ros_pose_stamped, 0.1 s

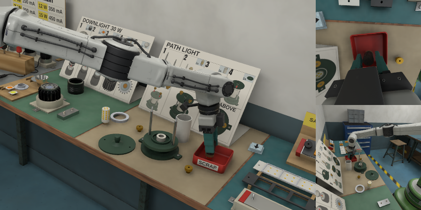R 771 -536 906, 2 -23 -97, -100 -8 -1, 40. Camera -275 -771 1552, 83 35 -44, 43 -90 10
pose: {position: {x: 0.7707, y: -0.5359, z: 0.9064}, orientation: {x: 0.730, y: -0.674, z: 0.086, w: 0.075}}
gripper: {position: 0.0404}

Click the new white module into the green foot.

pose: {position: {x: 0.7705, y: -0.5357, z: 0.9272}, orientation: {x: 0.730, y: -0.674, z: 0.087, w: 0.076}}
